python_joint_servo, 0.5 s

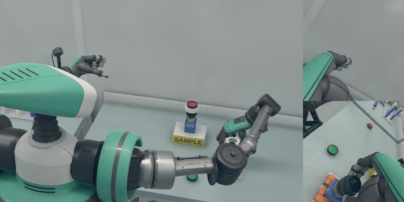R joints 68 68 -52 56 111 -104 -101, 453 -497 115, -1 0 -100, -2 100 0, 35, tips 15 20 124, 24 71 126, 6 70 125, -10 40 60, -21 40 55. L joints 35 -1 -19 135 14 -81 87, 483 -13 374, 37 -90 -20, -92 -38 -1, 96, tips 15 12 123, 21 -106 124, 4 -106 125, -13 -107 122, -28 -104 102. Torso joints 268. Base. Camera -754 -450 1126, 81 17 -57, 21 -98 1
right.servo_j([1.195, 1.181, -0.906, 0.969, 1.931, -1.823, -1.768])
right.gripper.move(0.035)
right.move_thumb(0.015, 0.020, 0.124)
right.move_index(0.024, 0.071, 0.126)
right.move_middle(0.006, 0.070, 0.125)
right.move_ring(-0.010, 0.040, 0.060)
right.move_little(-0.021, 0.040, 0.055)
left.servo_j([0.613, -0.024, -0.335, 2.349, 0.238, -1.408, 1.512])
left.gripper.move(0.096)
left.move_thumb(0.015, 0.012, 0.123)
left.move_index(0.021, -0.106, 0.124)
left.move_middle(0.004, -0.106, 0.125)
left.move_ring(-0.013, -0.107, 0.122)
left.move_little(-0.028, -0.104, 0.102)
torso.move(0.268)
base.move(0.000, 0.000, 0.000)

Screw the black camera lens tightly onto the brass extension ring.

right.servo_j([0.873, 1.631, -0.885, 1.534, 2.091, -1.006, -0.877])
right.gripper.move(0.022)
right.move_thumb(0.016, 0.024, 0.123)
right.move_index(0.024, 0.068, 0.125)
right.move_middle(0.006, 0.071, 0.125)
right.move_ring(-0.010, 0.041, 0.060)
left.servo_j([0.613, -0.024, -0.334, 2.348, 0.239, -1.407, 1.512])
